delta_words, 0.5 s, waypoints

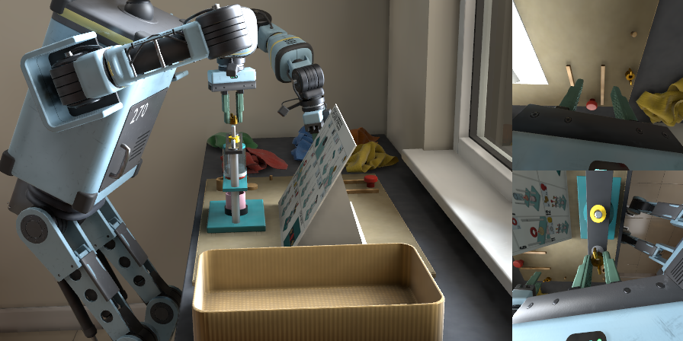R -68 398 1839, 0 100 0, -96 0 -28, 21. L 167 541 2028, 17 98 -3, 22 -1 98, 51. Base. Camera 654, -1 28 96, 100 3 0

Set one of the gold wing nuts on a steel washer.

R down 11 tipaway 0 close 8 L right 0 B500500500
